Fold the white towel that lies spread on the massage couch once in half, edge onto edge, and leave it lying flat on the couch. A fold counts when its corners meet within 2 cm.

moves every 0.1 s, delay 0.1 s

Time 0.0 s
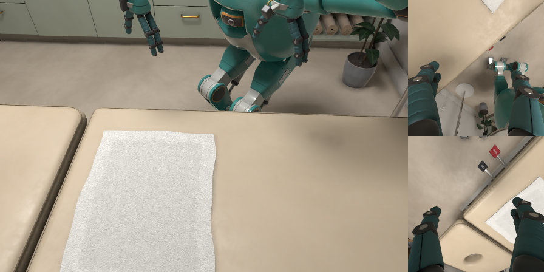C547 R456627464501600500567499426126t500425646i512574647m488574647e425582531 L548613433500600500433500574126t500575645i512426647m488426647e618582427

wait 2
Le498503498
Le497507496
hold
Le497505497
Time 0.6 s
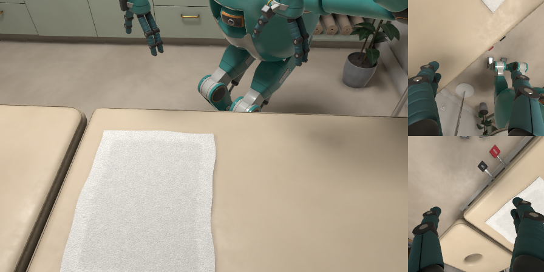C547 R456627464501600500567499426126t500425646i512574647m488574647e425582531 L548613433500600500433500574126t500575645i512426647m488426647e617583426

hold
Le497504497
hold
Le497506496
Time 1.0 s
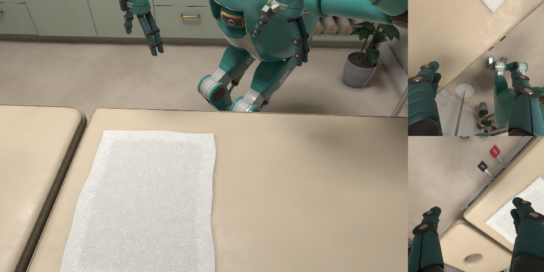C547 R456627464501600500567499426126t500425646i512574647m488574647e425582531 L548613433501600500433500574126t500575645i512426647m488426647e616585425

hold
L499500500
Le497504497
hold
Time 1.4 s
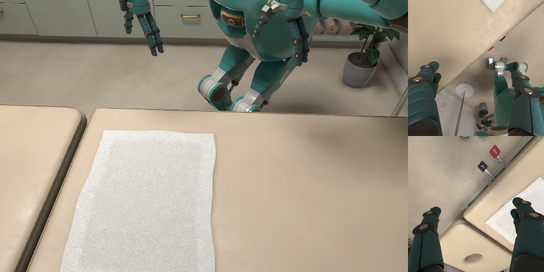C547 R456627464501600500567499426126t500425646i512574647m488574647e425582531 L548613433501600500433500574126t500575645i512426647m488426647e615587424

Le496504497
hold
Le498505497
hold
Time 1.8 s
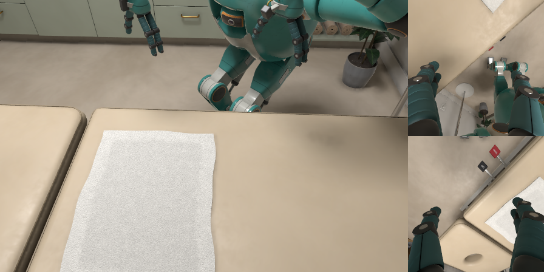C547 R456627464501600500567499426126t500425646i512574647m488574647e425582531 L548613433500600500433501574126t500575645i512426647m488426647e614588423

Le496504497
Rt500503500i500497500m500497500 L500501500t500497500i500503500m500503500
R500501497500499500500t500512500i500489500m500489500 L499508495500499505500t500488500i500512500m500512500
R501502494499497500500i500488500m500488500 L498518489499498509500t500488500i500512500m500512500e513528500
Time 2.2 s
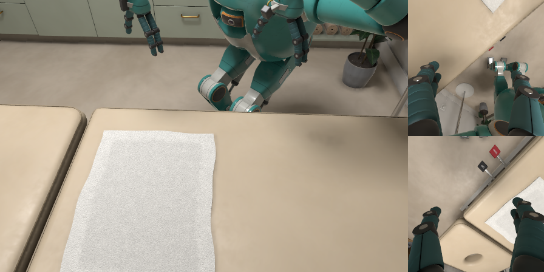C547 R456627464501600500567499426126t500426646i512573647m488573647e425582531 L548613433500600500433501574126t500575646i512427647m488427647e613590422

R502503490499496500500t500510499i500489499m500489499 L498527481497497513500t500489500i500511500m500511500
R502504487499495501500t500507499i500490499m500490499 L495533477496496517500t500493500i500511500m500511500
R503505485499494501500t500506500i500489500m500489500 L494537474495495518500t500494500i500511500m500511500e528549516
R503506484498493500500t500506500i500488500m500488500 L493539472494495518500t500495500i500511500m500511500e527545522
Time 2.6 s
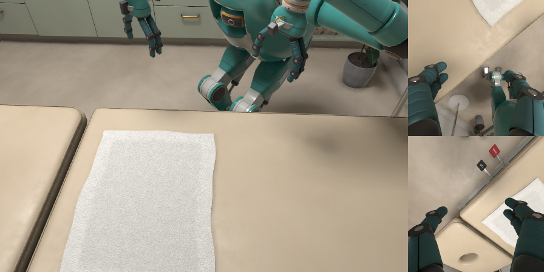C547 R457628460501600499571499430103t500439645i512559647m488559647e426582528 L546624426482598496430490571103t500561646i512441647m488441647e620606423

R503507484498493500500t500506500i500487500m500487500 L491539471494494518500t500494500i500511500m500511500e525546525
R502508483498493501500t500507500i500488500m500488500 L487540469494493517500t500493500i500511500m500511500e516546523
R503510481498492501500t500508500i500488500m500488500 L483539467494493516500t500492500i500511500m500511500e510539520
R504512480498491501500t500509500i500495500m500495500 L478537467495492514500t500491500i500511500m500511500e504531514
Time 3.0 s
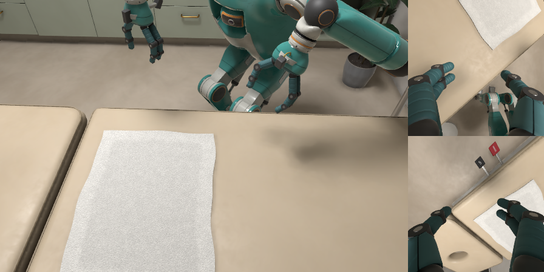C547 R459631452500600496579497439079t500447646i512543647m488543647e430585522 L541643411457589484428476565080t500553646i512456647m488456647e631629435

R504514479498491501500t500509500i500495500m500495500 L473533466497491511500t500491500i500505500m500505500
R504514477498490501500t500509500i500496500m500496500 L468526465498491508500t500491500i500505500m500505500
R503516476497490501500t500509500 L463520465499491505500t500492500e475501478
R504517476497490501500t500502500i500496500m500496500 L459515465501490501500t500500499i500503499m500503499e465494469
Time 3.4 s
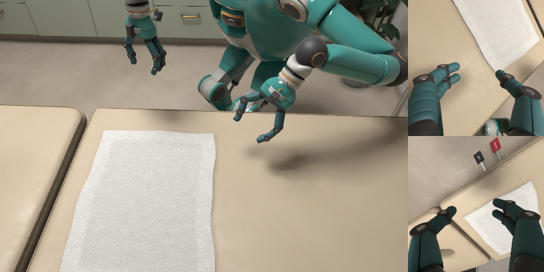C547 R460636444500600494586497449064t500456646i512537647m488537647e434588517 L531655398447581476425469558064t500544646i512463647m488463647e628634434

R504518478498490500500t500512498i500488498m500488498 L456511467501490498500t500489498i500511498m500511498
R503518479498491500500t500502500i500498500m500498500 L456509469500490497500t500499500i500501500m500501500
R502518481498492501500t500503500i500502500m500502500 L459507472499490496500t500486498i500508499m500508499
R503516484498493501500 L462505474499490495500t500500501i500495501m500495501
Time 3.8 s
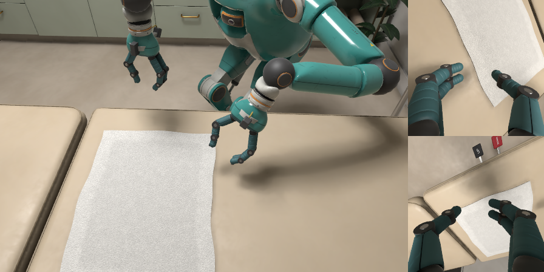C547 R462644434501600490592496462047t500466645i512529646m488529646e439593511 L513661384452582470417469547048t500536645i512470646m488470646e612629420

R503516485498493501500 L463503475499490494500
R503516484498493501500 L460503476500490493500
R503517483498493500500 L456503476500490491500
R503518483498493500500 L452502476500490489500t500501500
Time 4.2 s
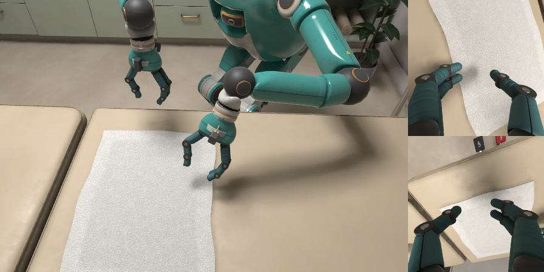C547 R464651427501599488596496472053t500464645i512534646m488534646e444597507 L497663373464586463409477534051t500535646i512466647m488466647e588630411

R503520483498493501500 L450501477500489487500
R503517485498494501500 L455500480500490488500
R502514488498495501500 L463499484501491489500
R502512490499495500500 L467499485501492490500
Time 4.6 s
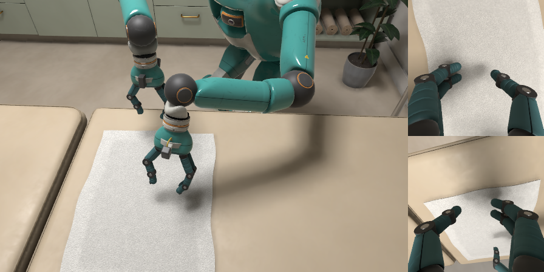C547 R465660419502599485598496483054t500464645i512535646m488535646e452603502 L476664362488592462402495519053t500536646i512465647m488465647e547627411

R501511491499496500500 L472499487500493492500
R501509492499497500500 L477500489500494493500
R501506495 L485500493501496495500
R501503498 L493499497
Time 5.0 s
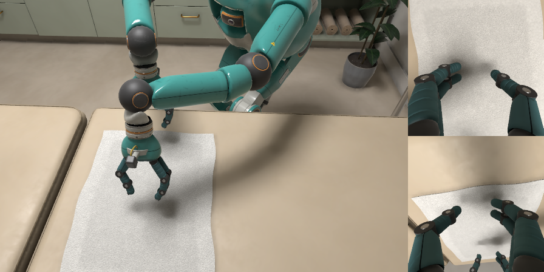C547 R466664416503599484599495488054t500464645i512535646m488535646e456606500 L465664358501593463401506510053t500536646i512465647m488465647e528620418

L499500498500499499500
hold
L500501500
hold
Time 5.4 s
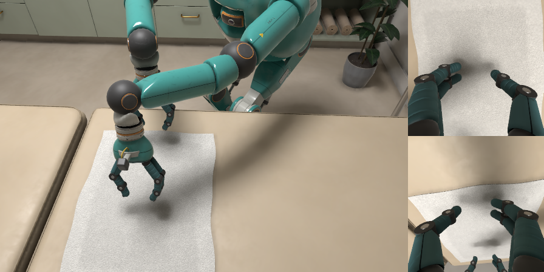C547 R466665416503599484599496488054t500464645i512535646m488535646e457606499 L463664357504593464401508509053t500536646i512465647m488465647e522616421

R500501500
R501510499
R502520499
R503524499
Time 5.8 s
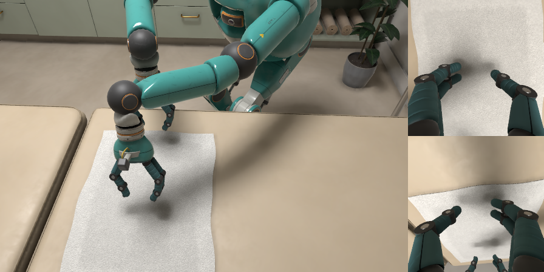C547 R466666415503599484599496488054t500464645i512535646m488535646e457607499 L464664357504593464401508509053t500536646i512465647m488465647e522617421

R502521500
R501515500
R500510500
R500506499
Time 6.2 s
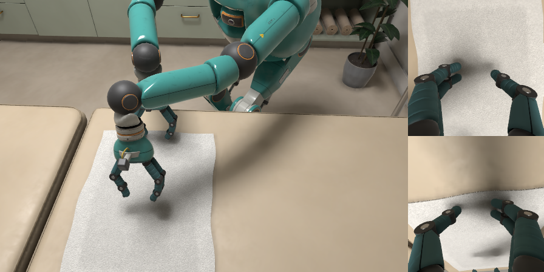C547 R467675415503599484599495488054t500464645i512535646m488535646e458612499 L464664357504593464401508509053t500536646i512465647m488465647e522617421

R500504499
R500504500
R500505500
hold
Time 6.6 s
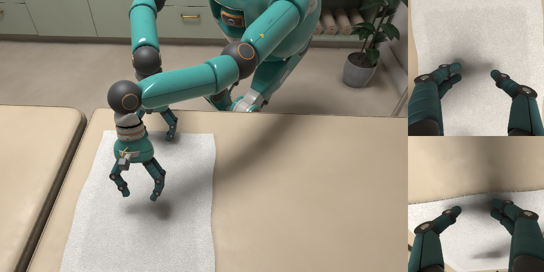C547 R467676415502599484599496488054t500464645i512535646m488535646e459613499 L464664357504593464401508509053t500536646i512465647m488465647e522617421

Rt500499500i500501501
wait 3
Rt500504500i500496500m500495500
R500504500
Ri500495500
Rt500504500m500495500
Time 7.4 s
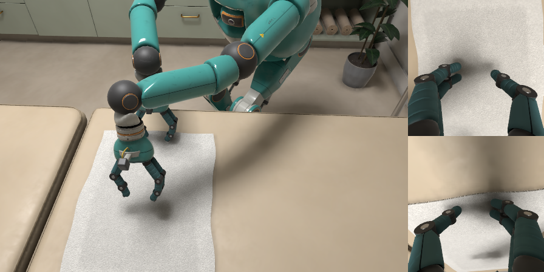C547 R467676415503599484599495488050t500466645i512534646m488532646e459613499 L464664357504593464401508509053t500536646i512465647m488465647e522617421

R500503500500500501500t500504500m500495500
Rt500504500i500500501
R499504500t500504500m500495500
R499504500500500500500t500504500m500496500
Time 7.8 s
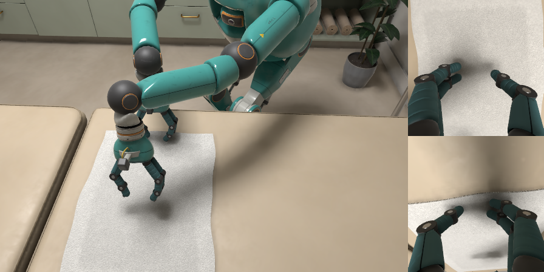C547 R467676415502599484599496488043t500469645i512532646m488527646e459613499 L464664357504593464401508509053t500536646i512465647m488465647e522617421

Rt500504500m500496500
R499503500t500504500m500496500
Rt500504500m500496500
Rt500504500m500496500
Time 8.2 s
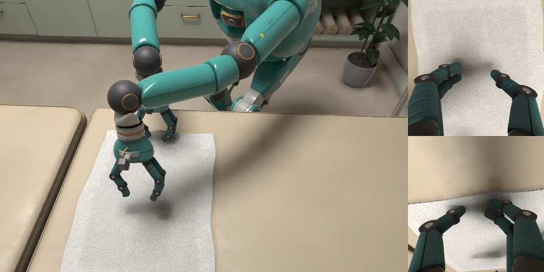C547 R467676415502599484599496489038t500473645i512533646m488522646e459613499 L464664357504593464401508509053t500536646i512465647m488465647e522617421

R500504500t500504500m500495500
Rt500504500m500495500
Rt500504500m500495500
Rt500505500m500494500
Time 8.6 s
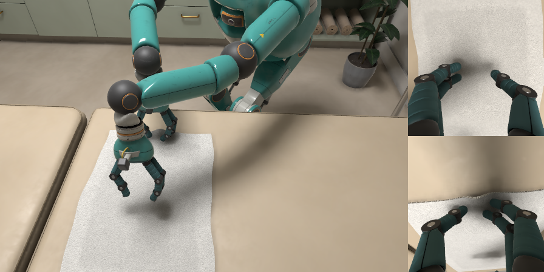C547 R467676415502599484599496489033t500476645i512533646m488519647e459613499 L464664357504593464401508509053t500536646i512465647m488465647e522617421

Rt500505500
Rt500505500m500493499
R500503501t500506500m500493499
Rt500506500m500493499
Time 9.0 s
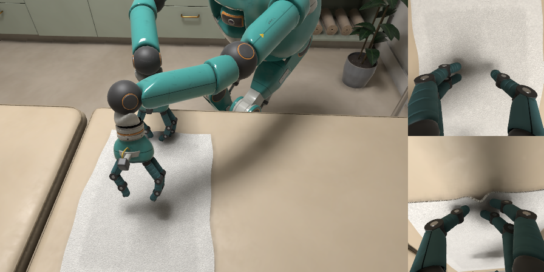C547 R467676415502599484599496489026t500480646i512532646m488514647e459613499 L464664357504593464401508509053t500536646i512465647m488465647e522617421

R500504500t500506500m500494500
Rt500506500m500494500
Rt500507499m500493499
Rt500502499m500492499
